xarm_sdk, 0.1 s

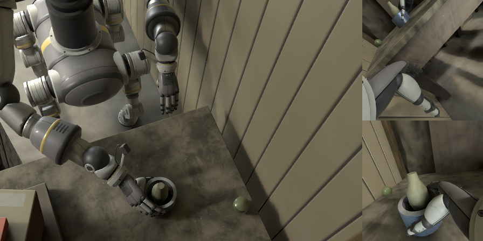R 812 37 821, 19 81 -55, 98 -14 14, 81, tips 12 -8 103, 18 96 99, 4 91 105, -10 88 103, -24 87 86. L 468 182 707, -1 -5 -100, -98 21 -1, 81, tips 13 10 103, 18 -89 104, 3 -90 105, -11 -90 102, -24 -88 86. Camera 1224 -169 2163, -40 23 -89, 37 93 7
right.set_servo_cartesian([812.1, 37.0, 820.6, 165.2, -55.4, 94.4])
right.set_gripper_position(850)
right.move_thumb(12.2, -8.0, 103.4)
right.move_index(18.2, 96.1, 99.4)
right.move_middle(3.9, 91.3, 105.2)
right.move_ring(-10.4, 88.2, 102.6)
right.move_little(-23.7, 86.7, 86.4)
left.set_servo_cartesian([468.4, 181.6, 707.2, -179.7, -3.0, -102.1])
left.set_gripper_position(850)
left.move_thumb(12.6, 10.3, 103.3)
left.move_index(17.8, -89.0, 104.3)
left.move_middle(3.4, -89.5, 105.3)
left.move_ring(-10.6, -90.1, 102.1)
left.move_little(-23.6, -87.9, 85.7)

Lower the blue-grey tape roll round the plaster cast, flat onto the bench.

right.set_servo_cartesian([812.4, 36.9, 819.6, 165.4, -55.4, 94.2])
right.move_thumb(12.5, -9.7, 103.3)
right.move_index(18.3, 97.1, 99.4)
right.move_middle(3.9, 92.3, 105.1)
right.move_ring(-10.4, 89.2, 102.6)
right.move_little(-23.7, 87.7, 85.3)
left.set_servo_cartesian([468.5, 181.6, 707.2, -179.7, -3.0, -102.1])
